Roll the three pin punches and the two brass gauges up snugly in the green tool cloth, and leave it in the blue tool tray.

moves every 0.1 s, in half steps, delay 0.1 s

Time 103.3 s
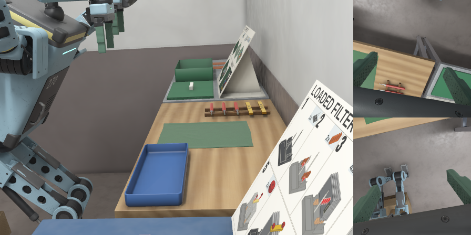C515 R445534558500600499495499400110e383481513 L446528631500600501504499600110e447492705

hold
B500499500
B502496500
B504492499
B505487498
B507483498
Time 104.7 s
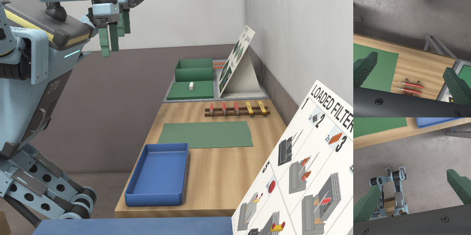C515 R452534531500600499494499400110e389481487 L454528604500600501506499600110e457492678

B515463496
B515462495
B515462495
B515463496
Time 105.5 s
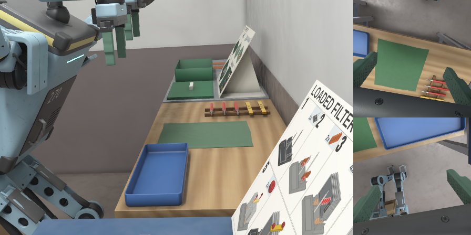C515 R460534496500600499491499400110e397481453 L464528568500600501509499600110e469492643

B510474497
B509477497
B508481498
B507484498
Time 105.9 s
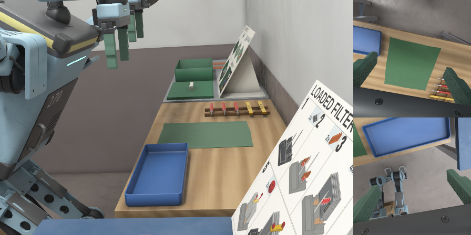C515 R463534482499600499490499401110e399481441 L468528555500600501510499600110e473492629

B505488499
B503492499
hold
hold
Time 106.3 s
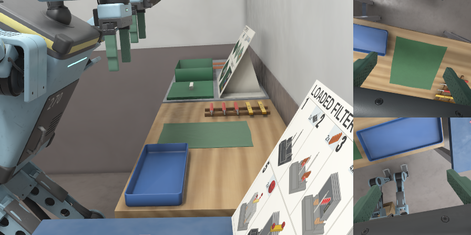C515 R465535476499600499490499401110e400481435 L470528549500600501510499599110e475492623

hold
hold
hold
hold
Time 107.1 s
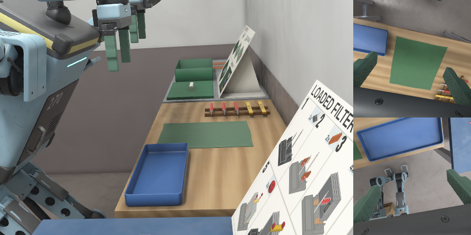C515 R464536476502600500491501400110e399483433 L470529550500600500509500600110e475492624

R502584496520474463500 L551546559494462509496
R502576499518476467500e462618436 L548542554493466508500
R500556500514480475500e469596458 L535532541496474505500
R500548500511484477500e472598466 L529526536498478504500
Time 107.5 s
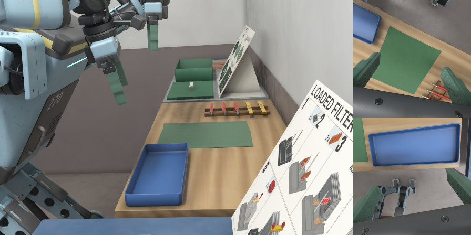C515 R465552476523596515510513401110e392504420 L479537561495600495485504599102e478500638

R499548498512486479500e481634467 L529526536496478505496
R500542503511484482500 L525524531496480505500
R505532506508486484500e525674494 L523520525497484502500
R504528505507490485500e518646511 L522518523498486501500
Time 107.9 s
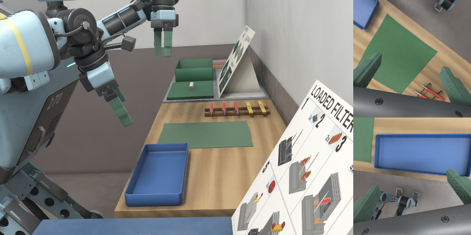C515 R465562476536589528525519405110e389535413 L485543568492599491468506595098e478505647

R501528504508490487500 L521518525498486504500
R501526504508490487500e489588523 L518518524498484504500
R502526503506490488500e480566520 L519518523497484502500
R506530508508486484500e475572526 L524522529497482502496
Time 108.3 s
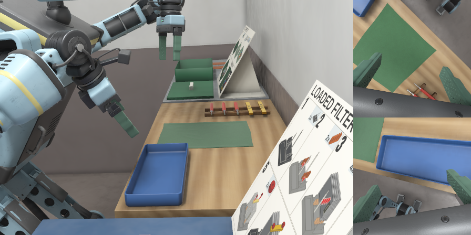C515 R466568478543583536535521409110e391562417 L490547574491599489457506590098e477508653

R512540523514478472500e464604549 L544538550495470506500e483526547
R517548537513468468500 L559552566492458509496
R520544547499460481500 L560554570492456509500
R522534551482456496500e555468477 L556550566493460508496
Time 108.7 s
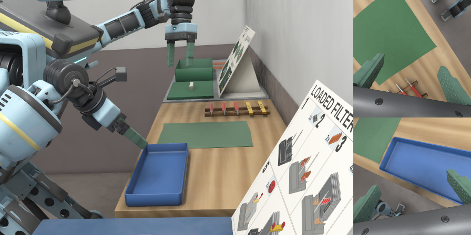C515 R468576483549570551554521419110e384581426 L499555584490598482438508578089e474514663

R520524547477460502500e580454473 L552542556495464506500
R520514545480466503500e592484497 L543536548495470506500
R520508545481470501500e602518524 L538534544495472506500
R525504554480468503500e621538550 L540536547495470506496
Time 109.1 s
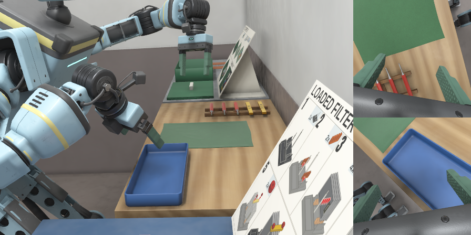C515 R473582493534577554577510437110e400576423 L510565596490596475418507557085e470522672

R534500567478460504500e639530567 L550542555495466506500
R541498579475454503500e647506575 L558550564493460508496
R543498585472450503500e642474571 L560552568493458508500
R542496583471452501500e627444560 L556550566493460508500
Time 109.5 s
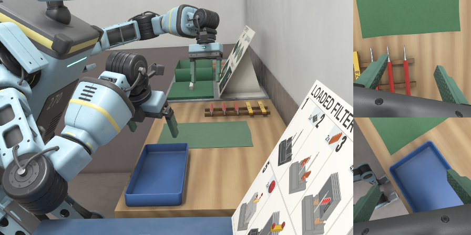C515 R480582508517586547592503461110e429582436 L520574608492594468406504534077e467527677

R534496562478464501500e590438541 L544538550495468506500
R521496539486476501500e553452525 L528524531497478502500
R509498516e523476511 L512510513
R502500503500498500500
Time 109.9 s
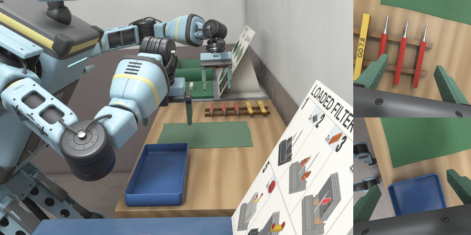C515 R487582522504594534599500489110e450570447 L530583620496593463400500510077e466531679

L500500500500500500500
hold
hold
L499508498509500498500
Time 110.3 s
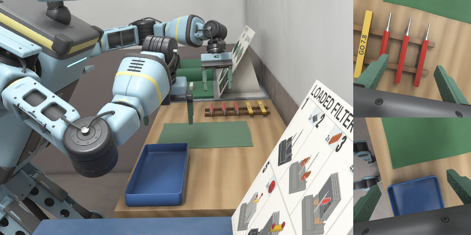C515 R487582522503594534600500490110e451569447 L531583620497593463400500509077e465532679

L499520496520500497500
L497536492535500497500
R500500500 L494550492545500497500
L495552494540500497500
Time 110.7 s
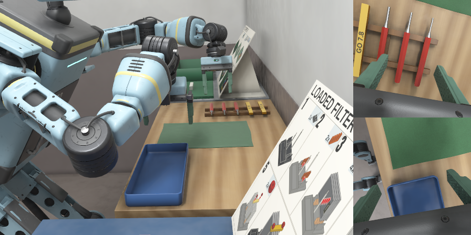C515 R487582522503594534600500490110e451569447 L530588620498597477400500509077e468531676

L499548496530500497500e523494468
L499542498516500498500
L500534500504500499460
L498522501500500500460
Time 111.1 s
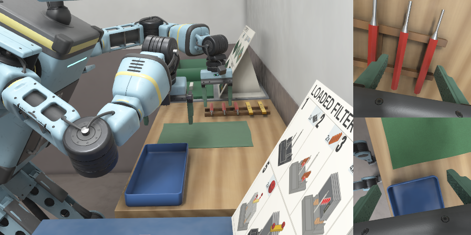C515 R487582522503594534600500490110e451569447 L530598618500600500400500509077e473530669

L500508500500500500460
L500500500500500500460
L500500500500500500460
L500500500498500501471
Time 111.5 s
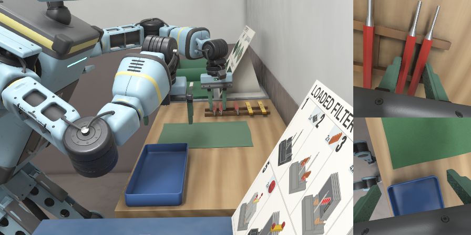C515 R487582522503594534600500490110e451569447 L530601619500600500400500509029e473531669

hold
hold
hold
hold
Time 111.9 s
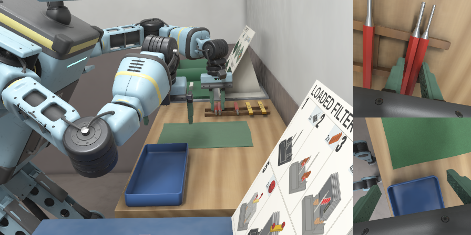C515 R487582522503594534600500490110e451569447 L530601619500600500400500509026e473532669

hold
hold
hold
hold
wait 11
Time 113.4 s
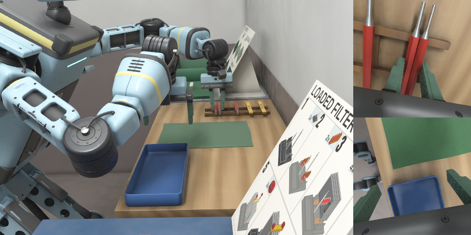C515 R487582522503594534600500490110e451569447 L530601619500600500400500509026e473532669

hold
hold
hold
hold
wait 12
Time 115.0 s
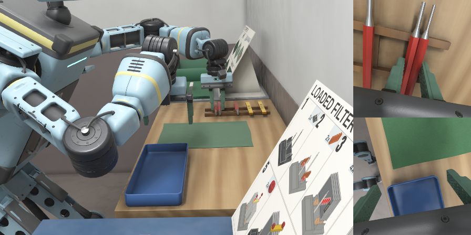C515 R487582522503594534600500490110e451569447 L530601619500600500400500509026e473532669

hold
hold
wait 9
L499480498
L496462488
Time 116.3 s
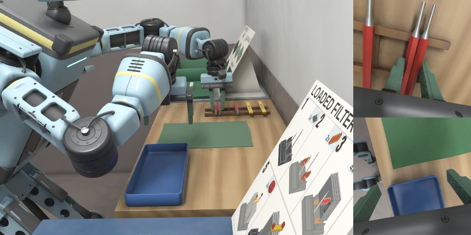C515 R487582522503594534600500490110e451569447 L530601619500600500400500509026e473532669

L483458453
L467466415
L459480391
L456494383e532486442
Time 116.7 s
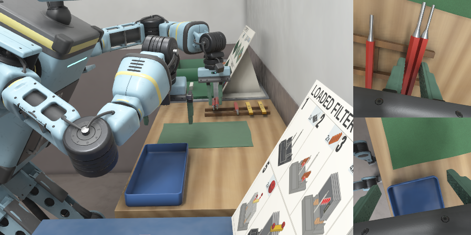C515 R487582522503594534600500490110e451569447 L526593609500600500400500509024e475528666

L455500382e533486431
L455500382e531490425
L454502380
L454506384
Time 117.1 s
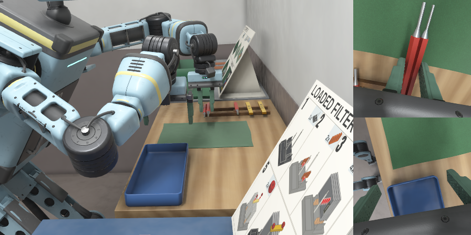C515 R487582522503594534600500490110e451569447 L516593583500600500400500509024e482526651

L467528415
L482552449
L493550478
L498532494
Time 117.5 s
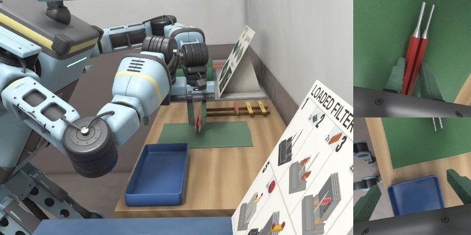C515 R487582522503594534600500490110e450569447 L509599564500600500400500509024e487529636

L498514501
L498504501500502500500
hold
hold
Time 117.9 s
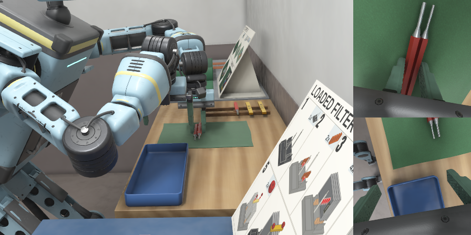C515 R487582522503594534600500490110e450569447 L508603563500600500400500509024e487531635

L501504502500500500510
L501504502500500500509
L501502502
hold
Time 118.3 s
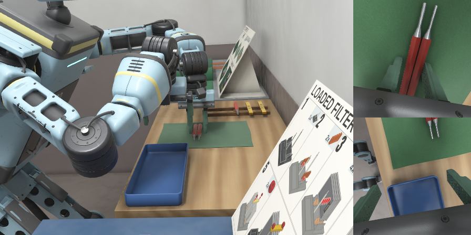C515 R487582522503594534600500490110e450569447 L508604563500600500400500510033e487532635

L501498502
L501484502
L504466505
L520450527
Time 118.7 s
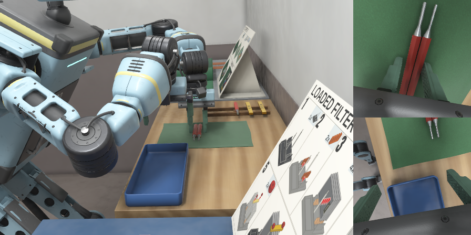C515 R487582522503594534600500490110e450569447 L509602563500600500400500510033e487531635

L539446556e488468541
L554462580500498500500
L565484594
L571494599
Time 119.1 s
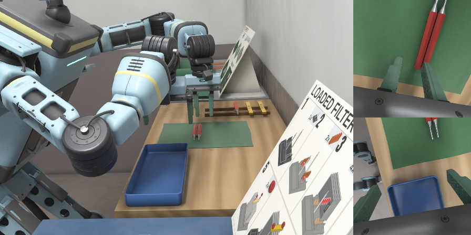C515 R487581522503594534600500490110e450569447 L516592574500600500400500509033e485526643

L571492599
L568492599
L569492600
L569492596
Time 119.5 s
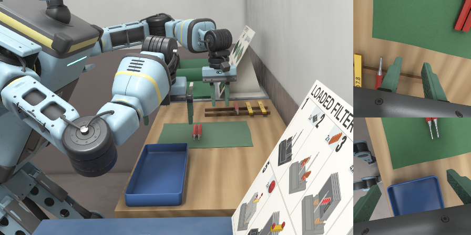C515 R487582522503594534599500490110e450569447 L532591596500600500400500509033e481527654

L563492588502498499500
L547494567
L529496543
L514498519
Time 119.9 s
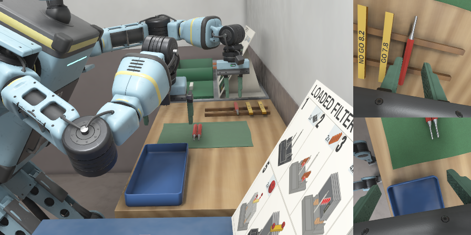C515 R487582522503594534600500490110e450569447 L545589615499600500400499508033e480529657

hold
hold
hold
hold
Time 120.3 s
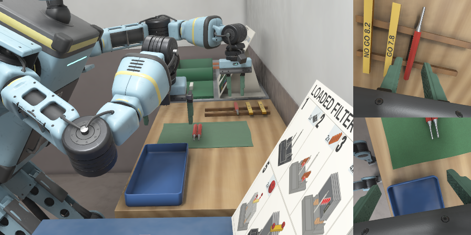C515 R487582522503594534600500490110e450569447 L546589617500600500400500508033e480529656

L500514500e500500500
L501528502e500506500
L501540502500502500500e502516499
L501546502e500518500
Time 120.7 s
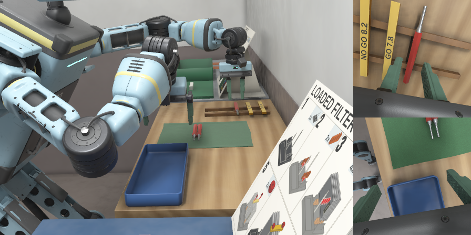C515 R487582522503594534600500490110e450569447 L547593617500600500400500508033e480530656

L500544503
L501534502
L500516500
hold
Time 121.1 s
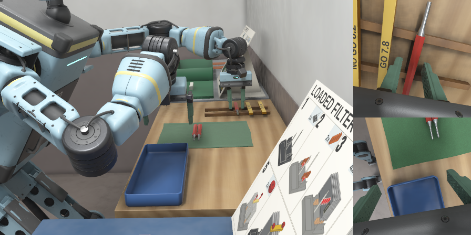C515 R487582522503594534600500490110e450569447 L547601618500600500400500509033e481533656

hold
L500500500500500500467
hold
hold
hold
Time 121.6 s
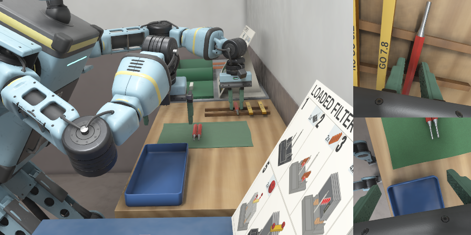C515 R487582522503594534600500490110e450569447 L546601618500600500400500509018e481534656

hold
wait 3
L499480498
L492462493
L469458465
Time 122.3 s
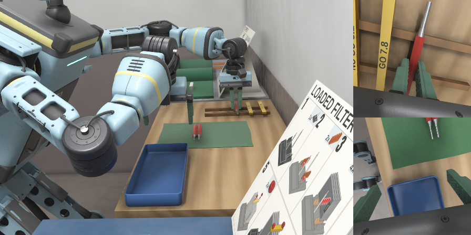C515 R488582522503594534600500490110e450569447 L546600617500600500400500509013e481533656

L441466434
L425478416
L418494409
L417502407e507486482
